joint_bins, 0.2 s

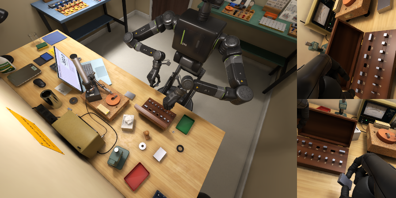R joints 53 44 -79 136 21 -82 104, 362 -66 873, 3 38 -93, 99 -16 -4, 8, tips 17 30 107, 18 61 109, 7 45 66, -10 42 59, -22 41 54. L joints 71 41 -78 114 46 -73 31, 476 119 900, 9 24 -97, -79 60 8, 10, tips 15 -29 124, 15 -64 125, 6 -44 74, -10 -40 66, -22 -39 59. Torso joints 298. Base. Camera 943 254 1712, -45 -30 -84, -60 80 4

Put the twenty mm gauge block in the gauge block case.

120 133 139 129 129 148 142 10 128 128 128 128 128 128 128 128 128 128 128 128 128 128 128 133 132 132 129 154 138 98 27 128 128 128 128 128 128 128 128 128 128 128 128 128 128 128 128 128 128 128
